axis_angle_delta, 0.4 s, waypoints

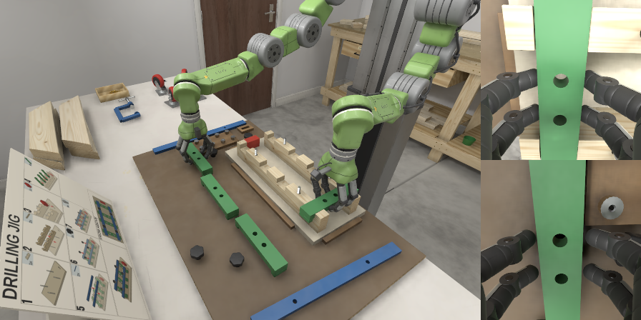R 658 -157 901, 0 0 -100, -100 0 0, 43, tips 19 -29 147, 18 30 147, -18 29 147, -18 -30 146. L 449 274 944, 0 0 -100, 0 -100 0, 32, tips 18 24 146, 18 -24 146, -18 -24 146, -18 24 146. Base. Camera 920 598 1481, -40 -68 -61, -86 52 -1

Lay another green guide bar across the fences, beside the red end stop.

right position: 0.0 0.0 -0.2; gripper: 1.8; thumb: 0.0 2.1 -0.7; index: 0.0 -3.0 -1.0; middle: 0.0 -3.0 -1.1; ring: 0.0 2.9 -0.9
left position: 0.0 -0.1 0.0; rotation: -0.63 0.78 0.02 0.1; gripper: 3.7; thumb: 0.0 0.3 0.0; index: 0.0 -0.3 0.0; middle: 0.0 -0.3 0.0; ring: 0.0 0.3 0.0
base: 0.0 0.0 0.0
